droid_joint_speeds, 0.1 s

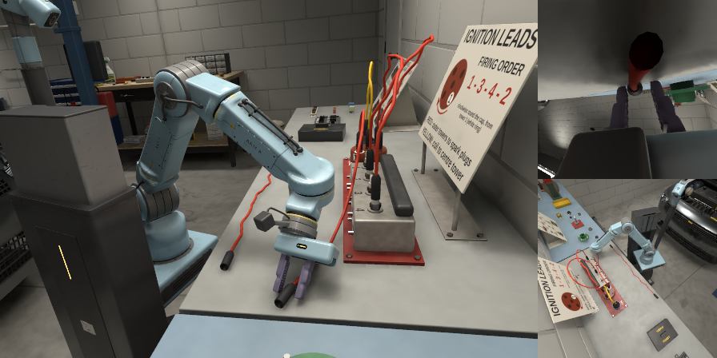R joints 109 34 14 96 -83 76 -81, -167 -518 16, -70 3 -71, -4 -100 0, 29. Torso joints 300. Base. Camera -602 -761 409, 81 46 -37, 46 -88 -9

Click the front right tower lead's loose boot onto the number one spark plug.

[0.00, 0.00, 0.00, 0.00, 0.00, 0.00, 0.00, 1.00, 0.000, 0.000, 0.000, 0.00]
